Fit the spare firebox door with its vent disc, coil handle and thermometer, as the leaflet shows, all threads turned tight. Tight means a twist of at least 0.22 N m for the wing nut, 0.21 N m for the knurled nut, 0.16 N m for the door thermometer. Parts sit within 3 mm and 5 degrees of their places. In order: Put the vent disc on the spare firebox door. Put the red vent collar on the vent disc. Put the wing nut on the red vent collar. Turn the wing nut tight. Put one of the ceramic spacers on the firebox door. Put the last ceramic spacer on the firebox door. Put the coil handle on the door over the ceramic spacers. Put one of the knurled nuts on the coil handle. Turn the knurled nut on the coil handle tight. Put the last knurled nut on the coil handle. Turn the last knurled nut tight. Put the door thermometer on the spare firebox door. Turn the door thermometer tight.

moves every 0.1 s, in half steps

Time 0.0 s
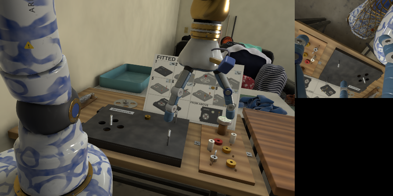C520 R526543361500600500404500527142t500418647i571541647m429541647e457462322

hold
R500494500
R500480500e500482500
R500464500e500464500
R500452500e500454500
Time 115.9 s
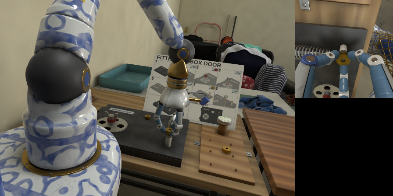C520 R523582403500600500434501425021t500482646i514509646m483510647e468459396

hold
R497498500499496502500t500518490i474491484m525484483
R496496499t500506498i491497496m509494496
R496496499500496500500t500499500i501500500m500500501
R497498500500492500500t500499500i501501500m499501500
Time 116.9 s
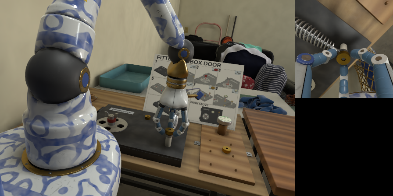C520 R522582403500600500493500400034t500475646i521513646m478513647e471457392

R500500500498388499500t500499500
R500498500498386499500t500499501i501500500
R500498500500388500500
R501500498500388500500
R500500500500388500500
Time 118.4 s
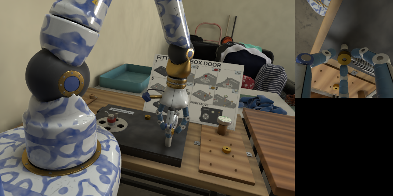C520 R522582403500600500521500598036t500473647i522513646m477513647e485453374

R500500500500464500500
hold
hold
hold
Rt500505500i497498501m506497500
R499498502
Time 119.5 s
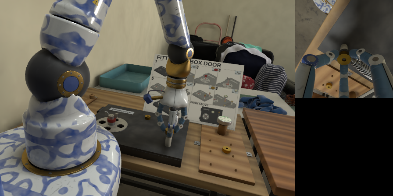C520 R522582403500600500513500599025t500480647i518510648m482510647e485452374

R500502500500540500500t500519490i476486484m526485484
R500500500500564500500t500519490m525485484
R500500500500584500500
R500500500500592500500t500519490i475487484m524483483
R500498500500592500500t500521488i472486481m526482480
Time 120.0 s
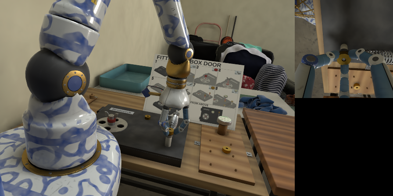C520 R522582403500600500572500570021t500482646i517509646m485510647e483453377

R498498499502586501500t500524486i470485478m529480477
R498498499502580501500t500525485i469484477m529479476
R500498500500570500500
R500498500500560500500
R500498500501552498500
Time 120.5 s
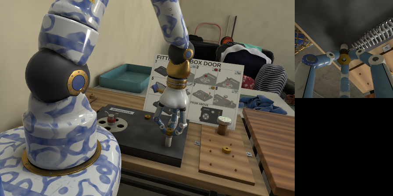C520 R522583403500600500599500512021t500482646i517509646m486511646e481453380

R500498500500546500500
R499498502500540500500m527477477
R499498502500534500500
R499498502500530500500
R499498502500530500500i468485477m526476477
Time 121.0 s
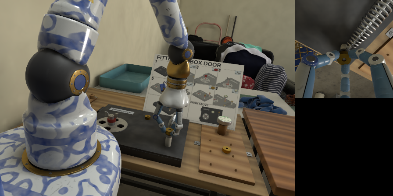C520 R522583403500600500598500479021t500482646i517508646m487512646e479454382

R500498500500528500500
R500498500500524500500m525474477
R499498502500520500500
R499498502500516500500i467487477
R499498502500510500500
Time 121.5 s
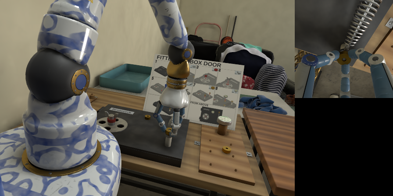C520 R522583403500600500592500462021t500482646i517508646m487512646e478454383

Rm524473477
hold
hold
R499498502500510500500m524472477
R499498502500518500500
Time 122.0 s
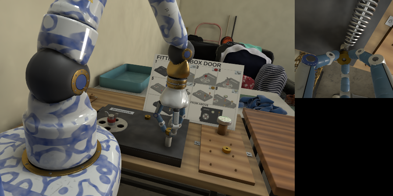C520 R522583403500600500590500457021t500482646i517509646m487512646e478454383

R499498502500522500500
R499498502500522500500
R499498502500522500500i467487478m523471477
R499498502500522500500
R499498502500522500500
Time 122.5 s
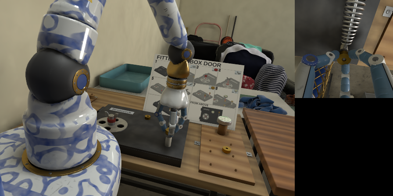C520 R522582403500600500581500441021t500482646i517509646m487512646e477454384

R499498502500520500500i467488478m523470477
R499498502500518500500
R499498502500518500500t501525485m522469476
R499498502500516500500
R499498502500512500500
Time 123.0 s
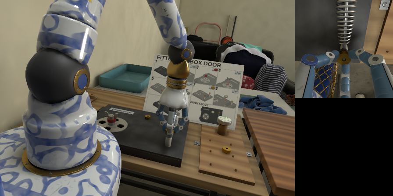C520 R522582403500600500572500431021t500481646i517509646m487512646e477454385

R499498502500510500500t501525485i467489478m521468476
R499498502500510500500
hold
R499498502500506500500t501526485i468490479m521467476
hold
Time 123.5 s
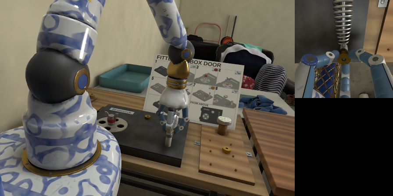C520 R522582403500600500569500428021t500481646i516509646m487512646e476454385

hold
R499496502500492500500t501520490i475491486m518474483
R499496502500482500500t500507497i491497496m507492496
R499496502500478500500t500499500i501500500m500501500
R499490502500478500500t500499500m499501500
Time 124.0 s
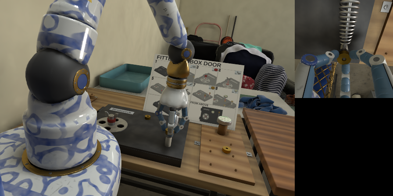C520 R522582403500600500578500437025t500480646i517511646m486513647e477454385

R502472501500482500500t500498500i502500500m499500500
R510456500500482500500t500498499m499500499
R537462501500458500500t500494500i505502500m494502499
R565482506498426499500m493501500
R583494508498406499500i504502500m493500500
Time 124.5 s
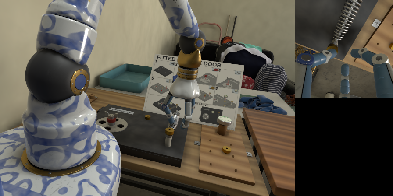C520 R532575404500600500597500475035t500474646i522512646m480514646e478453381

R589498507500400500500
R590498505500396500500m498500500
R592500507500396500500
R589500507501396498500
R587502506501398498500
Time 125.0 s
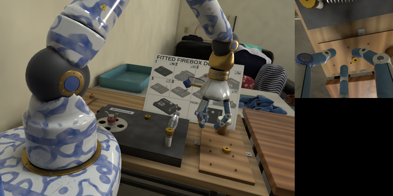C520 R555575406499600500577501564037t500474646i523513646m477514646e495460382

R585516506500408497500
R579536507500426497500
R563558507501452498500
R547570505501478498500
R532564502
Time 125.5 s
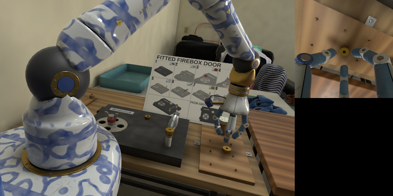C520 R573587407499600500539501592038t500473646i523513646m477514646e512473382

R519550502
R510530500
R504512501
hold
R500500500500500500500
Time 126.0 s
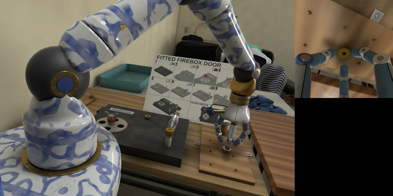C520 R575593408500600500539500592038t500473646i523513646m477514646e516478384

hold
hold
R497506500
R499514502
R500520500
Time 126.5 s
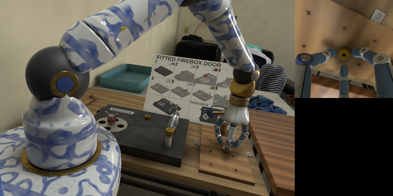C520 R575595408500600500539500592038t500473646i523513646m477514646e517479384

R500520500
R500520500
R500518500
R500512500
hold
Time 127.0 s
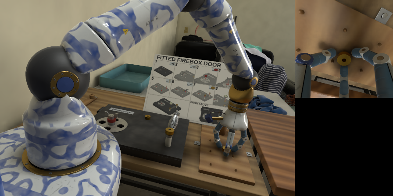C520 R575599408500600500539500592038t500473646i523513646m477514646e518482385

hold
hold
Rt500504500i496498500m503498500
hold
Rt500504500i496498500m503498500
Rt500504500i496498500m503498500
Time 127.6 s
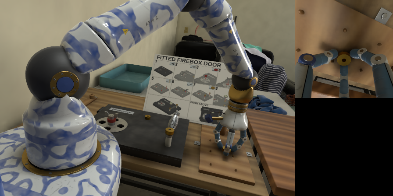C520 R575599408500600500539500592029t500478646i519511646m480512646e518482385

Rt500504500i496498500m503498500
Rt500504500i496498500m503498500
Rt500499500i500499500m503498500
Rt500504498i494497497m505497498
Rt500509496i488493494m511493495
Rt500510496
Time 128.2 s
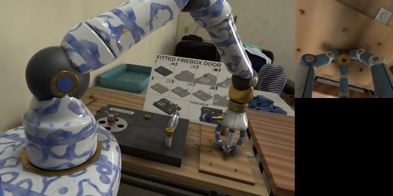C520 R575599408500600500539500592024t500480646i517509646m482510646e518482385

R500486500m510494495
R500462500
R500438500
R498422499m511494494
R495416503500490500500t500510496i488493494m512493494
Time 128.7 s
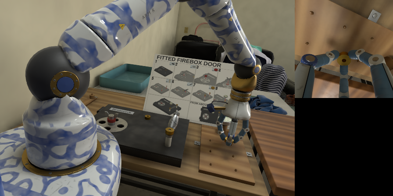C520 R575588408500600500539500592023t500481646i516509646m483510646e514475383

R486418512500474500500t500511495i486492493m513492493
R475430521499450502500t500512495i485492492m514491492
R464450533499428502500
R456470539499412502500
R449486544499402502500
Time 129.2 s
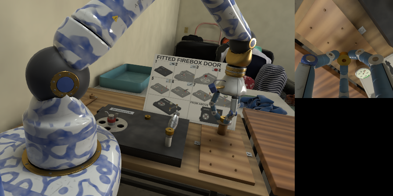C520 R567572414500600500489500599022t500481646i516509646m483510646e507467379

R448496546500398500500
R448500546500398500500
R448500546500398500500
R448500546499398502500
R450500547499400502500
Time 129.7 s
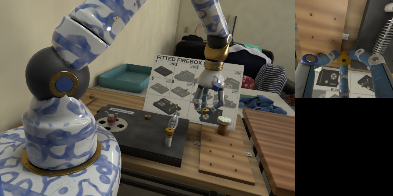C520 R553572426500600500414500551022t500481646i516509646m483510646e504464378

R448500546500398500500
R448500546500400500500
R448498546500398500500
R447502547502404501500
R444506548502414501500
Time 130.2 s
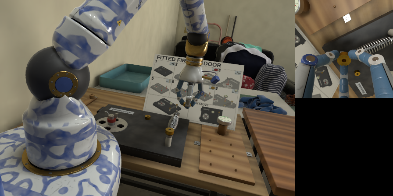C520 R541572437500600500405500469022t500481646i516509646m483510646e504465379

R448510546500438500500
R459514536500470500500
R473512524
R486508512
R495502503500500500500
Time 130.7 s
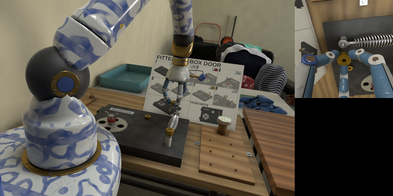C520 R530574447500600500423500437022t500481646i516509646m483510646e504467383

hold
hold
R517506495
R529514492
R525516494
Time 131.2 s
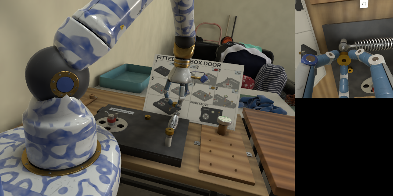C520 R533576446500600500423500437022t500481646i516509646m483510646e505468384

R508512499
R500510500
R498508499
R500508500t500512494i484493492
R499506502
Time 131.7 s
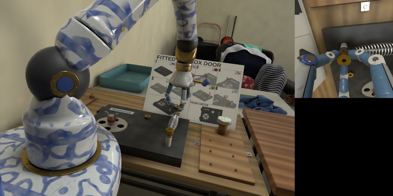C520 R534579446500600500423500437022t500481646i516509646m483510646e507469384

R499506502
R500508500
R501508498
R501508498
hold
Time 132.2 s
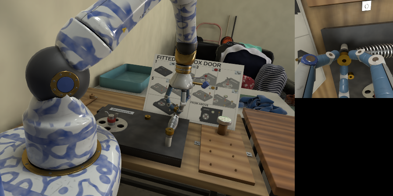C520 R534581446500600500423500437022t500482646i516510646m483510646e507470385

R500500500
hold
hold
R500500500500524500500
R500500500500552500500
R501500498500582500500
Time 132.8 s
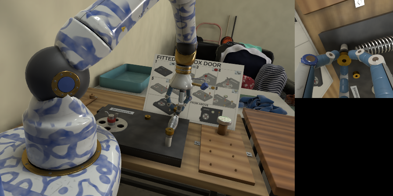C520 R534582446500600500409500458022t500482646i516509646m483511646e506470386

R501500498500606500500
R500500497501616498500
R500500497501620498500
R500500497500620500500
R501500498502620501500t500510495m515489491
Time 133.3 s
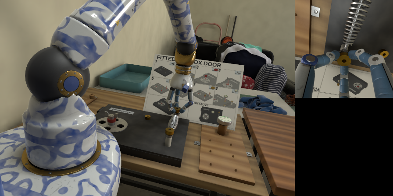C520 R534582445500600500420500559022t500482645i516509646m483511646e499468391

R501498498500620500500e467496525
R500498497500620500500
R500500497500620500500
R500498497500620500500
R500498497500620500500
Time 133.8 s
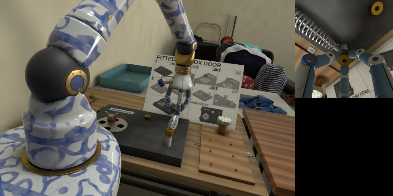C520 R533582445500600500517500599022t500482645i516509646m483511646e492468397

R500500497500620500500
R500500497500620500500
R500498497500620500500t500510496i483494492m514488492
R500498497500620500500
R500500497500620500500
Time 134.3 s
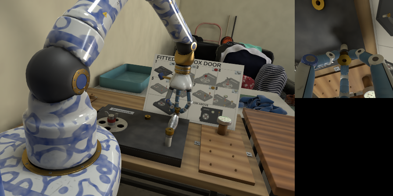C520 R533582446500600500595500531022t500482646i517509646m484511646e485469403

R501500498500622500500
R501500498500620500500i482495491m513488492
R500500497500618500500
R500500497500620500500
R500500497500620500500
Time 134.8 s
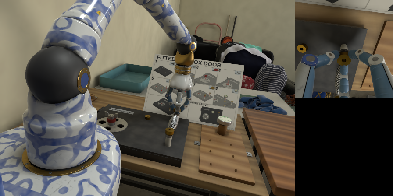C520 R534582446500600500571500429022t500481646i516509646m483510646e478472409

R501500498500620500500e469522529
R501500498500620500500
R501500498500620500500
R501500498500620500500
R501500498500616500500
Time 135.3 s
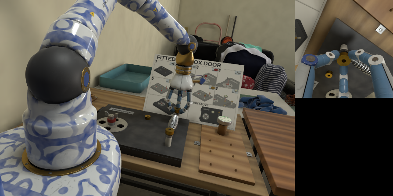C520 R534582446500600500469500405022t500481646i515509646m482510646e471478416

R501500498500594500500i485495493m515490492
R501500498500570500500
R500498500500538500500
hold
hold
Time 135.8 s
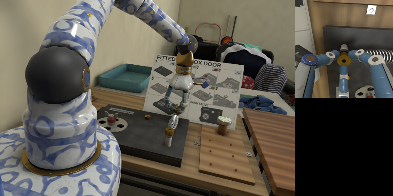C520 R534582446500600500432500426022t500482646i515510646m482510646e468481418

R500498500500498500500t500508497i488495495m512492494
R500498500500496500500t500503499i496498498m504497498
Rt500499500i501500500m499500500
R500498500500494500500t500499500i501501500m499501500
R500500500500478500500t500498500i501501500m499501500
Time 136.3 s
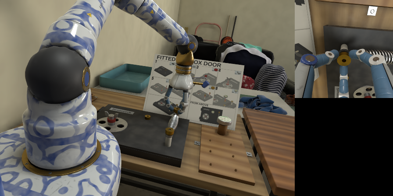C520 R534582446500600500436500423026t500480647i517511647m480511646e468480418

R498500499500456500500t500498500i502501500m498501500
R497500498500424500500t500496500i503502500m497502500
R498498499500398500500
R498498499498388499500i503501500m499500500
R500498500498386499500t500498500
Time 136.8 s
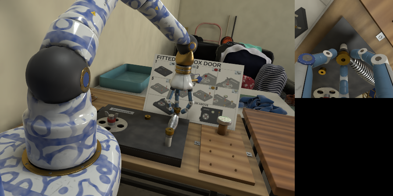C520 R534582445500600500511500401034t500476647i520513647m477513646e472476414

R498500499500384500500i502500500e522484482
R500500500500386500500m500501500
R500500500500384500500m500501500
R500498500500386500500
R500498500500386500500
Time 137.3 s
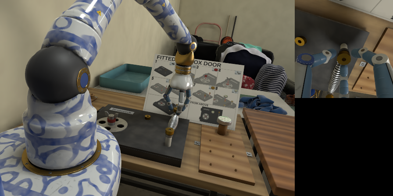C520 R534582445500600500592500460036t500474647i522513647m477513646e478472408

R500500500498386499500
R500500500497384500500
R500500500499386502500
R500500500500386500500
R500498500500384500500
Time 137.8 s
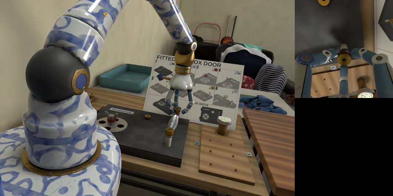C520 R534582445500600500580500560036t500474647i522513647m477513646e485469402

R500498500500386500500
R500500500499386502500
R500500500499386502500
R500500500500384500500
R500500500500386500500
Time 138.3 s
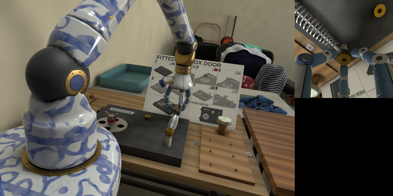C520 R534582446500600500487500599036t500474647i522513647m477513646e492468397

R500500500498386499500
R500500500498386499500
R498500499500386500500
R498500499499386502500
R500500500500386500500
